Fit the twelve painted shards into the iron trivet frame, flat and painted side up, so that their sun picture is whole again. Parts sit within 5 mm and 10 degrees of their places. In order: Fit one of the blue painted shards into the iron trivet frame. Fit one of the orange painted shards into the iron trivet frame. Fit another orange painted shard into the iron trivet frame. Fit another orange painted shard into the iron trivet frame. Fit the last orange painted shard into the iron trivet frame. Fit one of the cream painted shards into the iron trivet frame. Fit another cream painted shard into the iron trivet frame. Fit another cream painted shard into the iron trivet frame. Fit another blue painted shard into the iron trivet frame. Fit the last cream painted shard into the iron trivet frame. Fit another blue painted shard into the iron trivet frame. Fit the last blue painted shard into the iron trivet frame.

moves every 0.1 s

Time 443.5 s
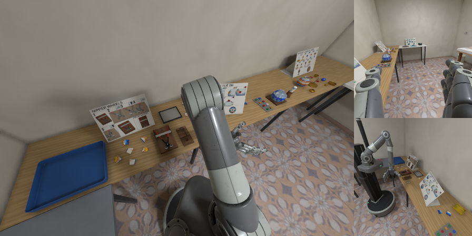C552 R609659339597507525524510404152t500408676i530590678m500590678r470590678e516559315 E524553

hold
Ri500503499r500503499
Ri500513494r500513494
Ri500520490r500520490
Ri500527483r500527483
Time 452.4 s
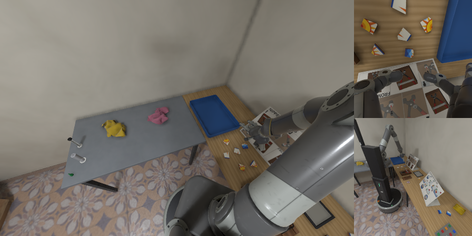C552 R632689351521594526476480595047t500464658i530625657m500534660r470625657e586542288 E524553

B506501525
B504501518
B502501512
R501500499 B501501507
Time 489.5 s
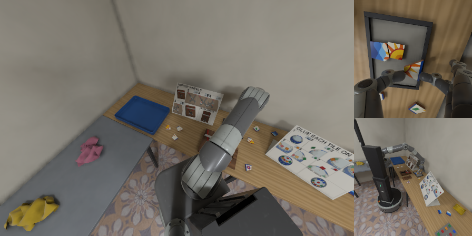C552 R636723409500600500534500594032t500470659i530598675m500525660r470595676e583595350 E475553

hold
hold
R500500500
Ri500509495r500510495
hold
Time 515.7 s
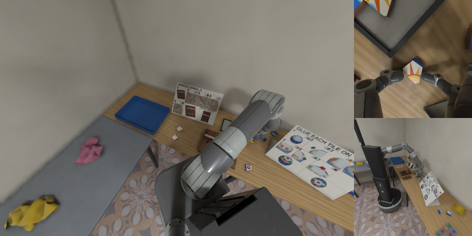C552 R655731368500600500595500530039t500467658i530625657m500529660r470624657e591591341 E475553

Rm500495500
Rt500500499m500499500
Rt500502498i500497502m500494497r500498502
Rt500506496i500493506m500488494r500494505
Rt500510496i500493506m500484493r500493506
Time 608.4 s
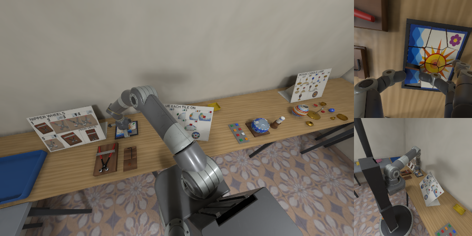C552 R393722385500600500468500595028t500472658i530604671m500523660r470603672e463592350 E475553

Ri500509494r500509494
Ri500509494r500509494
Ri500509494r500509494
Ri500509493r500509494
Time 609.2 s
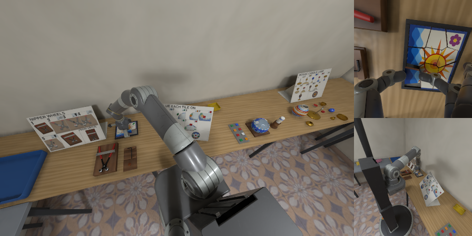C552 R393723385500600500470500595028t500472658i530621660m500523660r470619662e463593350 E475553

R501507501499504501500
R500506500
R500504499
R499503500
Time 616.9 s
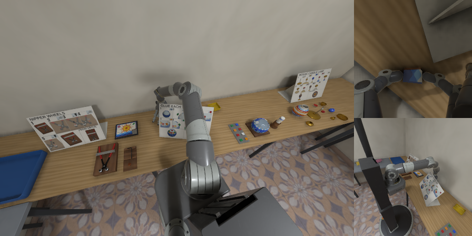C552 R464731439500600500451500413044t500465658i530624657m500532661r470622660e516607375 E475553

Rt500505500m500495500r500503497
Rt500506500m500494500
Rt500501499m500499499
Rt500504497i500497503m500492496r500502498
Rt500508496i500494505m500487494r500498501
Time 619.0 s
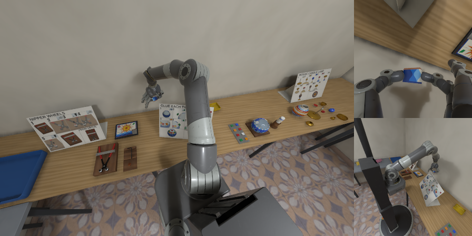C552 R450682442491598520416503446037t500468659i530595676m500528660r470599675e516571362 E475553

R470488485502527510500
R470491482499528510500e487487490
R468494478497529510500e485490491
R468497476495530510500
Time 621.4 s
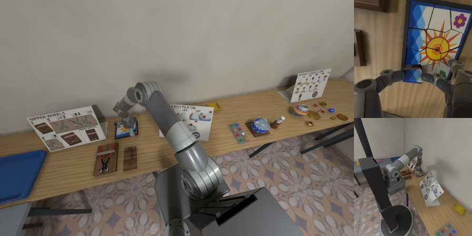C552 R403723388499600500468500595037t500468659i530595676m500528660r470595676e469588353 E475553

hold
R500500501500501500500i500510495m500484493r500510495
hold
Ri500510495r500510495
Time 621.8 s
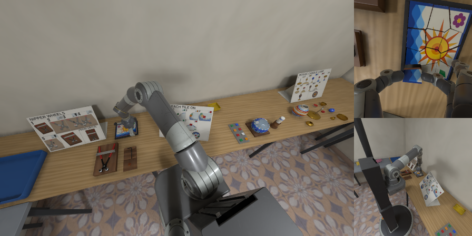C552 R403723389499600500468500595037t500468659i530603672m500528660r470603672e469588353 E475553

Ri500509494r500509494
Ri500509494r500509494
Ri500509494r500509494
Ri500509494r500509494
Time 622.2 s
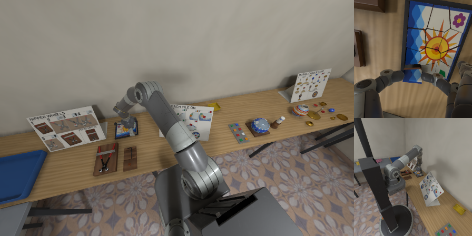C552 R403723389499600500468500595037t500468659i530614665m500528660r470614665e469588353 E475553

Ri500509493r500509493
hold
hold
R500503500499500501500
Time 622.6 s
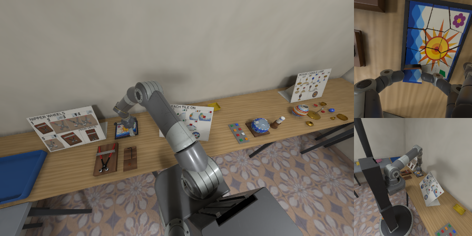C552 R403723389499600500468500595037t500468659i530621660m500528660r470621660e469588353 E475553

R501506500498501502500
R501507501
R500506500
R500505499
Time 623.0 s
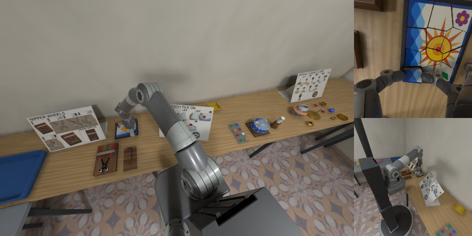C552 R403726389498600498469501595037t500468659i530621659m500528660r470622659e469590354 E475553

R500504500
R499502501
hold
R500500499
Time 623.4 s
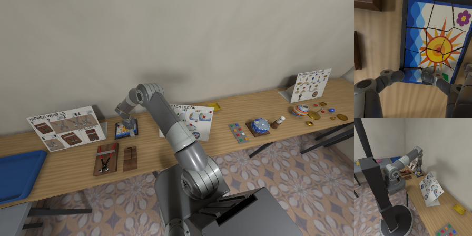C552 R403727389498600498469501595037t500468659i530621659m500528660r470622659e469591354 E475553

hold
R500500500
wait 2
Rt500508496i500501499m500488495r500503497
Rt500503499m500496499r500501499
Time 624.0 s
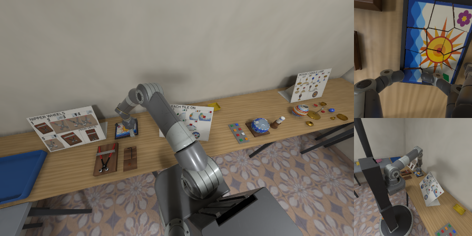C552 R403727388498600498469501595037t500468659i530622659m500528660r470623658e469591354 E475553

Rt500499500i500500501m500501500r500500501
Rt500498500i500499501m500502500
Rt500496500m500504500
Rt500496500i500500499m500505500r500499500
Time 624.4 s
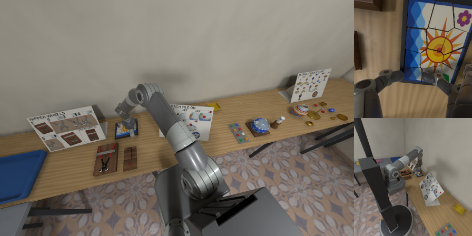C552 R403727388498600498469501595042t500465658i530621660m500531661r470621660e469591354 E475553

Ri500503498r500502498
Ri500503498r500504496
Ri500502499r500503497
Rr500503497
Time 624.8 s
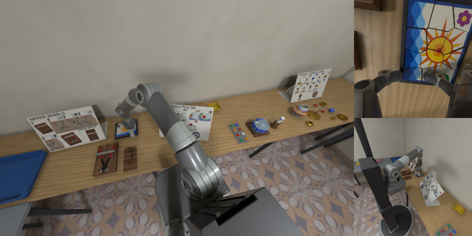C552 R403727389498600498469501595047t500464658i530623658m500534661r470620661e469591354 E475553

Ri500502498
Rt500500499i500502498r500503497
Rr500506494
R500499500t500498503m500505506
R500492500t500494512m500513518
R500484500501500501500t500485517m500515516
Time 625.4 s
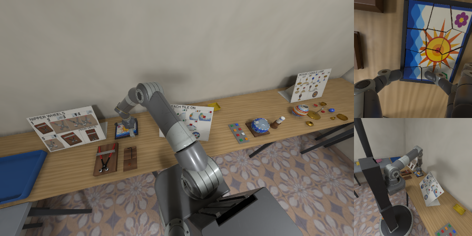C552 R403724389497600499469500595059t500459665i530623659m500541672r470619662e469590354 E475553

R501478500504500504500m500514512
R500475499508500507500m500507504e513467492
R499473498512500511500m500501500e511461485
R497473497513500513500
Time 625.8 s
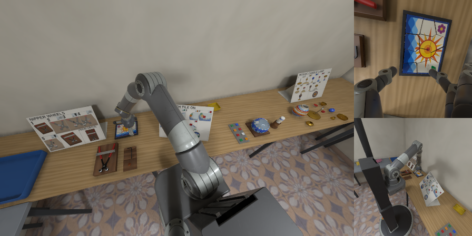C552 R402715389487599510470486594082t500447677i530623659m500552679r470619662e473576350 E475553

R493470497511500512500t500501499
R491468498509500509500
R493474499506500506500
R495482499503500504500
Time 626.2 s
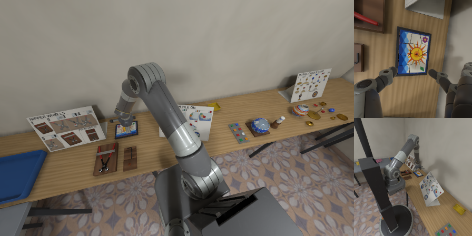C552 R399700388472593524474468591079t500448676i530623659m500551678r470619662e474562339 E475553

R498492500501500502500
hold
hold
hold
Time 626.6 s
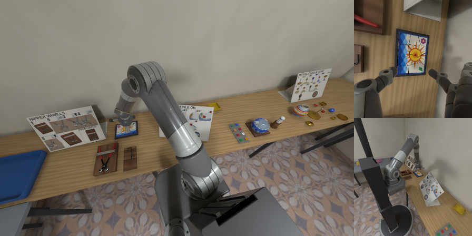C552 R398699388470592525474467591079t500448676i530623659m500551678r470619662e475561338 E475553

hold
hold
hold
hold
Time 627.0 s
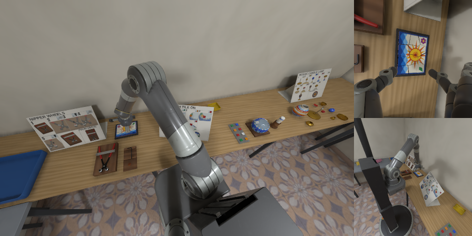C552 R398699388471592525474467591079t500448676i530623659m500551678r470619662e475561338 E475553

done
